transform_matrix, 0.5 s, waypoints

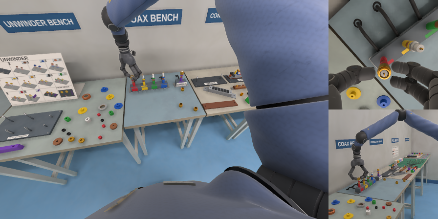R 837 89 111, -1 0 -100, -65 -76 1, 27, tips 0 -26 158, 15 24 160, -15 24 160. Base. Camera 133 -16 564, 63 -12 -77, -18 -98 0
matrix: 0.756 -0.655 -0.010 0.837 -0.655 -0.756 -0.005 0.089 -0.004 0.010 -1.000 0.111; gripper: 0.027; thumb: 0.000 -0.026 0.158; index: 0.015 0.024 0.160; middle: -0.015 0.024 0.160
base: 0.000 0.000 0.000

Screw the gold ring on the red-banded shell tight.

matrix: 0.929 0.370 -0.005 0.836 0.370 -0.929 0.003 0.088 -0.004 -0.004 -1.000 0.108; thumb: 0.000 -0.025 0.159
